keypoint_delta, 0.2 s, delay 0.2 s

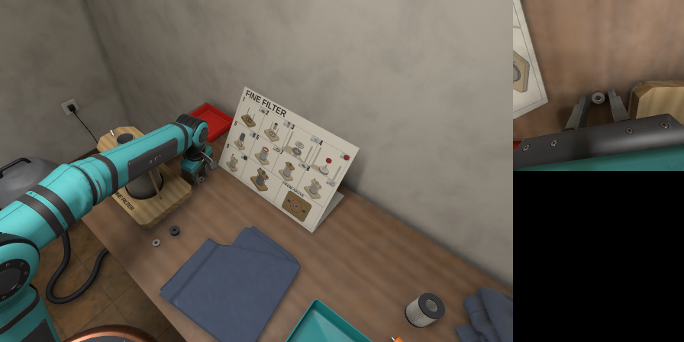R -184 821 658, 0 100 0, -50 0 -87, 35. Base. Camera 1654, 1 76 65, 100 -1 0

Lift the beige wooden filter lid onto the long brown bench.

R501407500516501530482500471 B500500500
